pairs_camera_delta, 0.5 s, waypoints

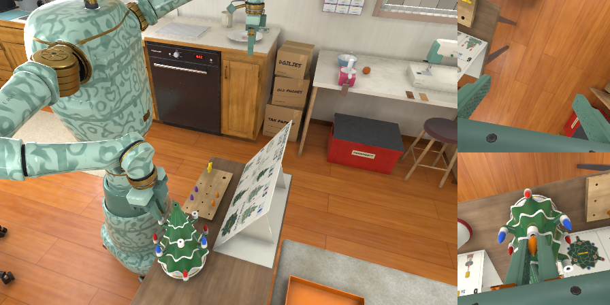R -187 161 758, 12 77 62, 27 -63 73, 11. L 88 -408 1086, -2 76 65, 15 -64 75, 110. Base. Camera 824, 2 -76 -65

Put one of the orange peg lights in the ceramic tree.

R: position x=-1 y=+11 z=+9 grip=-3 | L: position x=+0 y=+0 z=+0 | base forward=+0 left=+0 turn_left=+0.0
